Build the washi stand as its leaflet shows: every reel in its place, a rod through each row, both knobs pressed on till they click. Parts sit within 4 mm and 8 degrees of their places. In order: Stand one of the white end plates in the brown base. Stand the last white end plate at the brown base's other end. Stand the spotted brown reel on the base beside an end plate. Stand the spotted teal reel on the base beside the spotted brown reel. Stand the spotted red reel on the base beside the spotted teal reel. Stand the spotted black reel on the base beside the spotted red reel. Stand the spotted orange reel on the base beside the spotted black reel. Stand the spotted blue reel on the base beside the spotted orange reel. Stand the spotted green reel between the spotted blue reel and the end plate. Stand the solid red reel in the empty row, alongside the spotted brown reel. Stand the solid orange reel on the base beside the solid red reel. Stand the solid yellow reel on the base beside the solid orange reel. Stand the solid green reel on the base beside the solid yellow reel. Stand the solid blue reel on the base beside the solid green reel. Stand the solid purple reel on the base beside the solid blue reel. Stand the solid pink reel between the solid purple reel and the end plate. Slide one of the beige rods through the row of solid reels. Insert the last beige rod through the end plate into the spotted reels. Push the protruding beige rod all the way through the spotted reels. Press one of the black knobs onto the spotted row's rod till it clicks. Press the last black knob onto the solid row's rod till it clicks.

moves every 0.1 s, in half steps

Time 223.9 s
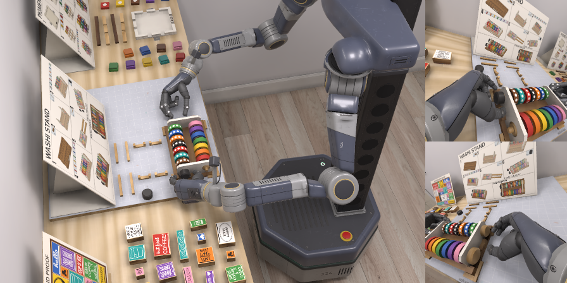C550 R463857582517557420402500480030t515524624i524570625m507569625r490540566l479539560e547845667 L471856517486553583597492521031t515485624i515421626m506457574r490460565l479461558e581835492

R504500501 Lr500500501l500500502
R513500509 L501496498l500500501
R529500515 L504494493
R557500517e564520484 L506488487
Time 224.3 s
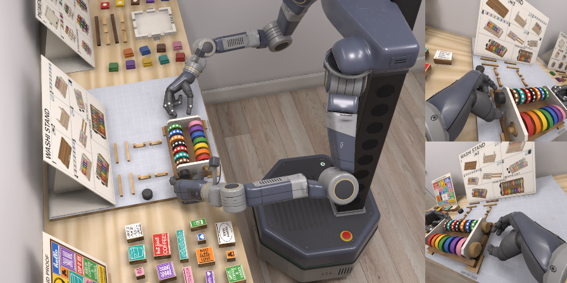C550 R468857584516557420402500480030t515524624i524570625m507569625r490540566l479539560e551846666 L472856516486553584597492521031t515485624i515421626m506457574r490460566l478461560e581835492

R578500517 L506480484
R567498508 L502472489497502500500
R544496498 L495470496492504503500
R521500497 L483474498475508507500e482472471
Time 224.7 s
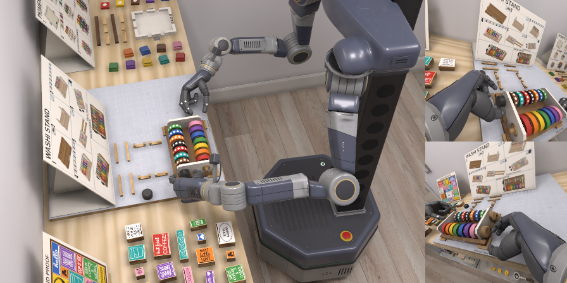C550 R480857585516557419402500480030t515524624i524570625m507569625r490540566l479539560e568851655 L471850513487557581598495520031t515485624i515421626m506457574r490460566l478461560e580833489

R507500501 L473478498457512510500
L469482497447512512500
L466486497444510512500
L466488497441510510500
